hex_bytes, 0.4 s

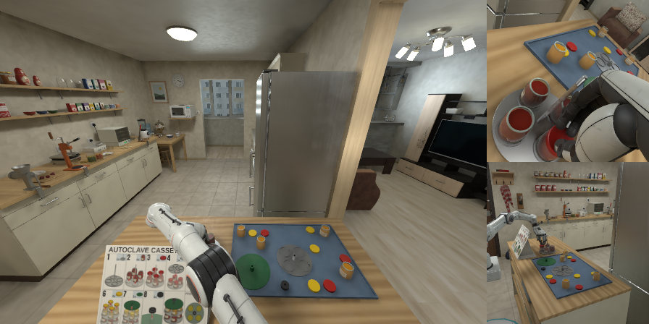R -242 722 620, -1 100 2, 96 1 28, 12, tips 20 49 176, 33 83 178, 9 81 177, -14 59 83, -31 58 76. Base. Camera 819, 0 37 93, 100 0 0

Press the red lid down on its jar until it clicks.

7FD88E5C080B7ED7A6D9D7FC7AD80B8058538037FF84780D8047E78528077CE845800800800
